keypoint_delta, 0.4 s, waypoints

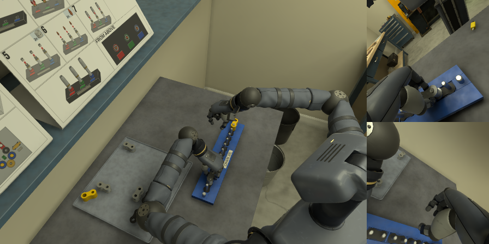R 146 892 809, 0 100 0, -83 0 56, 17, tips 15 25 125, 15 70 125, 6 43 74, -10 40 66, -21 40 59. L 122 1014 635, 3 100 0, -93 3 37, 0, tips 15 -35 124, 16 -55 125, 6 -45 62, -10 -42 56, -22 -41 51. Base. Camera 1056, 1 74 68, 100 -1 0

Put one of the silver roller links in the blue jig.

R500500500496500502504500497t500500500i500500500m500500500r500500500l499500500 L500504500505500498496500501t500498499i500503499m500500500r500500500l501500500 B500500500
